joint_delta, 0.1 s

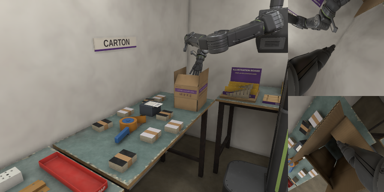R joints 71 34 -93 91 94 -43 133, 519 17 270, -2 96 -28, 15 -27 -95, 25, tips 47 87 63, 23 120 82, 3 129 84, -15 123 81, -33 103 71. L joints 66 49 -71 107 31 -3 -58, 619 69 512, 95 -26 16, 24 96 14, 24, tips 47 -87 63, 23 -120 82, 4 -127 89, -15 -123 81, -33 -104 71. Torso joints 916. Base. Camera 81 1410 531, 52 -80 -30, -85 -53 -4

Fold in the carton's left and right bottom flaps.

R498500501499503502497501t501500500i500500500m499500500r500500500l500500500 L544448456425759253513501t501501500i500500501m500498496r500500500 B500500500
